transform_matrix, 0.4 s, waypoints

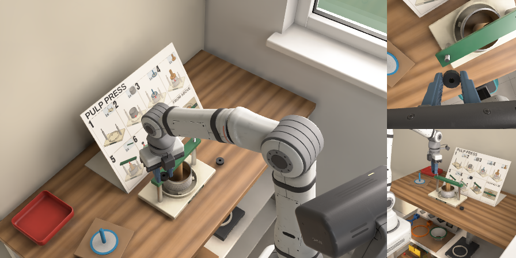R 477 2 974, 0 -1 -100, -38 -93 1, 27. Base. Camera -70 598 2061, 40 -54 -74, -80 -60 1
matrix: 0.926 -0.378 -0.005 0.477 -0.378 -0.926 -0.005 0.002 -0.002 0.007 -1.000 0.974; gripper: 0.027
base: 0.000 0.000 0.000

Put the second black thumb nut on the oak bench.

matrix: 0.704 -0.711 -0.006 0.386 -0.711 -0.704 -0.004 0.021 -0.001 0.007 -1.000 0.879; gripper: 0.018
